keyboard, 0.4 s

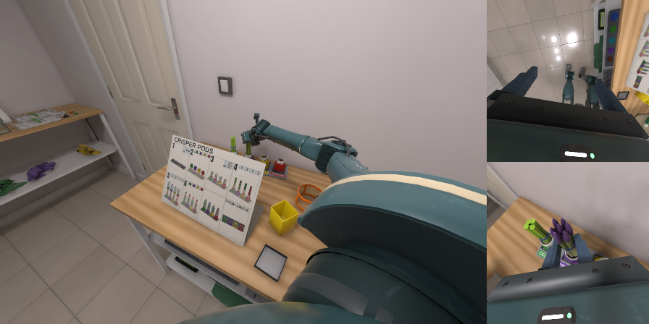R 28 410 759, -23 65 73, 95 -1 31, 27. L -469 185 92, 0 100 0, 75 0 66, 110. Base. Head -41 36. Camera 570, 0 59 81, 100 0 0

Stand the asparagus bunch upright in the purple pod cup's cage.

R> f10 x5
